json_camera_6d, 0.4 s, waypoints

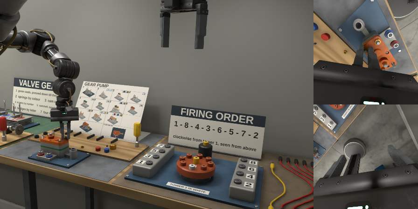R 58 -148 664, -3 98 22, 61 19 -77, 110. L -388 135 1178, -3 98 21, -96 3 -28, 12. Camera 484, 3 -98 -22
{"right": {"position": [0.058, -0.148, 0.664], "rotation": [0.790, -0.108, 0.604, 0.612, 0.191, -0.767], "gripper": 0.110}, "left": {"position": [-0.388, 0.135, 1.178], "rotation": [0.284, 0.214, -0.935, -0.958, 0.031, -0.284], "gripper": 0.012}}

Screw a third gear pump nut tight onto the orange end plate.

{"right": {"position": [0.058, -0.148, 0.665], "rotation": [0.790, -0.108, 0.603, 0.612, 0.191, -0.768], "gripper": 0.110}, "left": {"position": [-0.388, 0.135, 1.179], "rotation": [-0.615, 0.153, -0.774, -0.788, -0.161, 0.595], "gripper": 0.008}}
